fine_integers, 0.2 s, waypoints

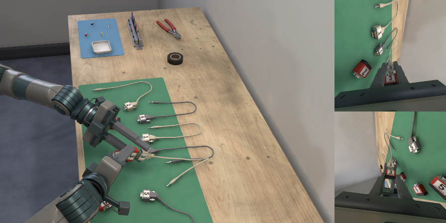R 791 -126 85, 49 80 -36, -49 -9 -87, 39. L 841 -94 58, 73 -59 -35, 49 9 87, 30. Camera 712 -878 908, 18 73 -66, 98 -21 4
79095,-12585,8532,-17305,8717,-1111,3879,84139,-9356,5766,15555,11614,3339,2991

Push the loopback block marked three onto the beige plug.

79093,-12582,8522,-17299,8717,-1110,2883,83726,-9468,6034,15554,11605,3326,26
